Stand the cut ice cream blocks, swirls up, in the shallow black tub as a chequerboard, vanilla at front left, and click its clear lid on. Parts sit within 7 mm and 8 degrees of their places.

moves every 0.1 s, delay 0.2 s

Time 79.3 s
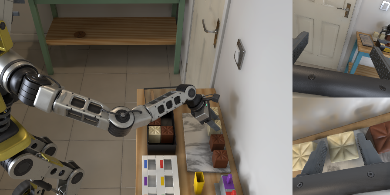C543 R569739461565576496494499400051e473694423 L352670584599507507507501400110e288729545

hold
R500501500500500500497
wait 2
R499485500
R497470499
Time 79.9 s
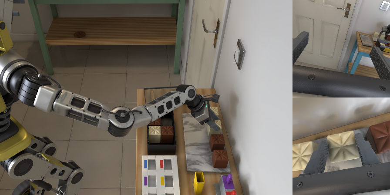C543 R569740461565576496494499400049e473694423 L352670583599507507507501400110e288729545

R490460496
R480461492501499500500
R469471486
R460483483500498500500
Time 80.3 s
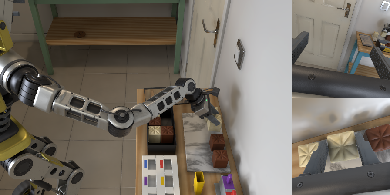C543 R565727460565576496494500400049e473689415 L352670584599507507507501400110e288730545

R455493482
R454498482500498500500
R454501482
R454502481500498501500
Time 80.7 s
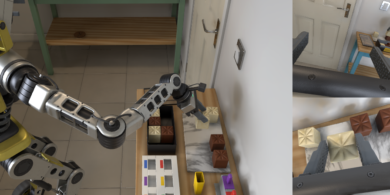C543 R548720453566575497496500400049e465678396 L352670583599507507507501400110e288730545

R454504481500498501500
R456505483500498501500
R465508486
R476509490
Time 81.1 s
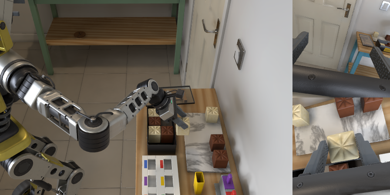C543 R528721445566575499499500400049e454661384 L352670583599507507507501400110e288729545

R488506495
hold
hold
R500500500
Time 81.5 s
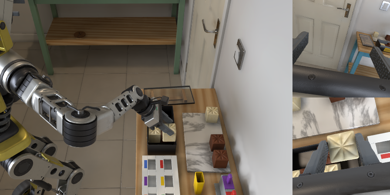C543 R519724441565576500500500400049e451656382 L352670583599507507507501400110e288729545

R500502500
R500512500
R501522499501500500500
R501526500
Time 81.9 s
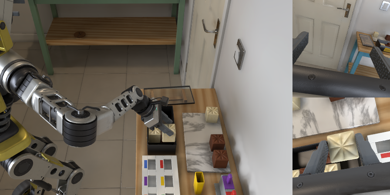C543 R519726441565576500500500400049e452657383 L352670584599507507507501400110e288729545

R500524500
R499519500
R500512500
R500506500
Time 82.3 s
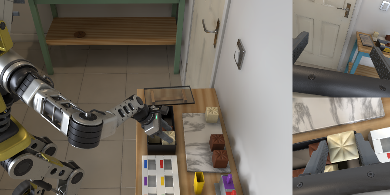C543 R519736441565576500500500400049e454661384 L352670584599507507507501400110e288729545

hold
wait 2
R500500500500500500504
hold
hold
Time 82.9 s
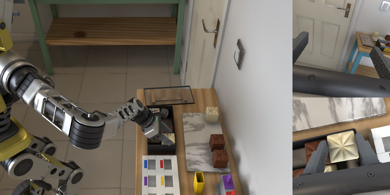C543 R519738441565576500500500400049e455661384 L352670584599507507507501400110e288729545

hold
R503493503
R508481507
R517477514500501500504
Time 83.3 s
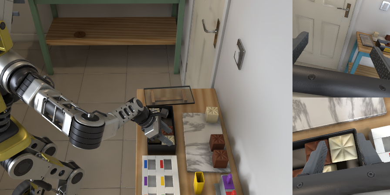C543 R520737442565576500500501400053e455661384 L352670583599507507507501400110e288730545

R528483523
R535492530500502500500
R537497531
R537499531500502499500
